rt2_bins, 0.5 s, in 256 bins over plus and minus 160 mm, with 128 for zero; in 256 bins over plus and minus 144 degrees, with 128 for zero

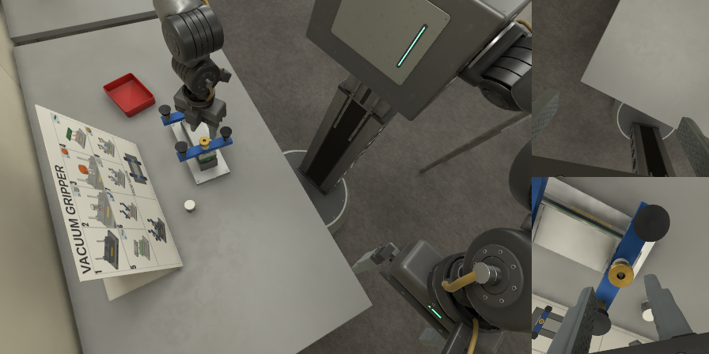R 475 -176 194, 0 0 -100, -40 92 0, 44. L 533 342 434, 0 0 -100, 0 -100 0, 110. Base. Camera 714 206 840, -38 -25 -89, -73 67 12

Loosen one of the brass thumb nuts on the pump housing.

0 129 129 105 128 128 128 152 128 128 128 128 128 128 0 128 128 128
